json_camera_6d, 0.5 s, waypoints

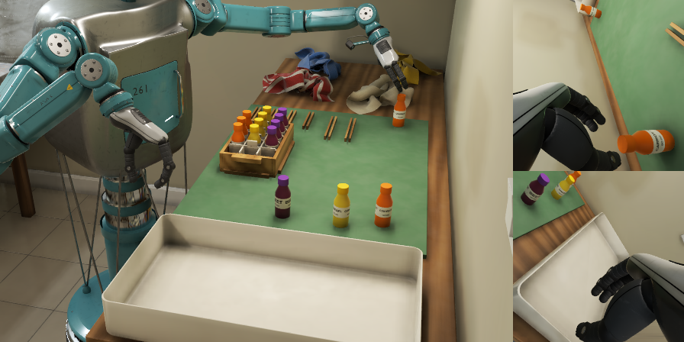R -213 14 1198, -8 97 22, 96 13 -26, 42, tips 15 18 124, 21 75 126, 4 75 126. L 426 -263 1850, 49 76 42, -8 -45 89, 42, tips 15 -18 124, 21 -76 126, 4 -76 126. Base. Camera 1560, 0 -89 -46
{"right": {"position": [-0.213, 0.014, 1.198], "rotation": [0.278, -0.191, 0.941, 0.957, 0.134, -0.256], "gripper": 0.042, "thumb": [0.015, 0.018, 0.124], "index": [0.021, 0.075, 0.126], "middle": [0.004, 0.075, 0.126]}, "left": {"position": [0.426, -0.263, 1.850], "rotation": [-0.866, 0.472, 0.163, -0.076, -0.448, 0.891], "gripper": 0.042, "thumb": [0.015, -0.018, 0.124], "index": [0.021, -0.076, 0.126], "middle": [0.004, -0.076, 0.126]}, "base": [0.000, 0.000, 0.000]}

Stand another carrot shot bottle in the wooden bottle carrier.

{"right": {"position": [-0.213, 0.014, 1.198], "rotation": [0.278, -0.192, 0.941, 0.957, 0.134, -0.256], "gripper": 0.042, "thumb": [0.015, 0.018, 0.124], "index": [0.021, 0.075, 0.126], "middle": [0.004, 0.076, 0.126]}, "left": {"position": [0.437, -0.255, 1.857], "rotation": [-0.860, 0.485, 0.157, -0.094, -0.454, 0.886], "gripper": 0.042, "thumb": [0.015, -0.019, 0.124], "index": [0.021, -0.076, 0.126], "middle": [0.004, -0.076, 0.126]}, "base": [0.000, 0.000, 0.000]}
